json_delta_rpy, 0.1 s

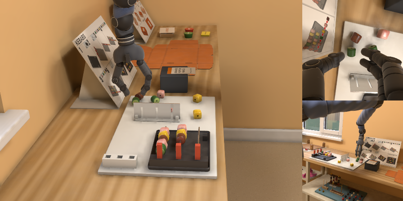R 832 -66 74, -10 -4 -99, -90 -42 10, 40, tips 0 -32 177, 15 31 179, -15 30 178. Base. Camera 147 1182 651, 41 -82 -40, -90 -43 -4

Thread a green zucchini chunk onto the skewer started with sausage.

{"arm": {"position": {"x": -0.5, "y": -0.4, "z": -10.3}}}
